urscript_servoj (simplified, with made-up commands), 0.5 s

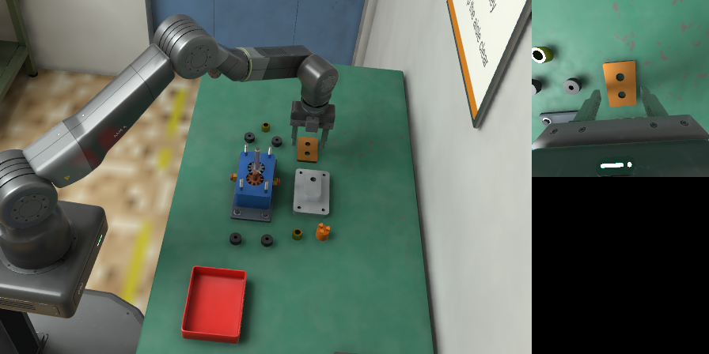R joints -44 71 39 0 70 -49, 618 452 38, 0 0 -100, 100 6 0, 66. Torso joints 513. Base. Camera 591 -696 1175, -4 66 -75, 99 14 6
servoj([-0.7721, 1.2346, 0.6784, -0.0025, 1.2270, -0.8557])
rq_move(103)
set_torso([0.513])
set_base([0.000, 0.000, 0.0000])

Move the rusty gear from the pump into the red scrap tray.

servoj([-0.7421, 0.9225, 1.0508, -0.0026, 1.1650, -0.8849])
